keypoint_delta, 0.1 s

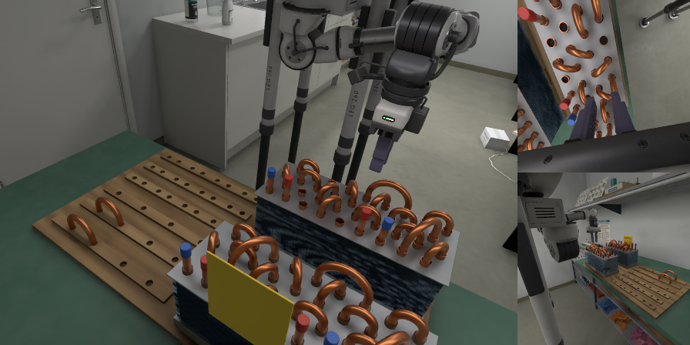R 241 325 494, 0 100 0, 55 0 84, 22. Base. Camera 596, 4 59 80, 100 -7 0

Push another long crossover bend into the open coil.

R444500507499501500499501500 B500500500
